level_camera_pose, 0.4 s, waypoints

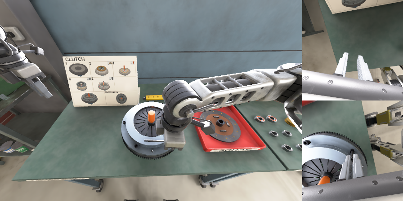R 60 353 150, 0 100 0, -5 0 -100, 5. L -419 261 299, 0 100 0, 94 -1 -35, 24. Base. Head 0 45. Camera 493, 0 71 71, 100 0 0
R515588287500600500495500400005 L395565325500600500594499465024 B500500500 E500500

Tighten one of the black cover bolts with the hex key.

R515589287500600500492500400000
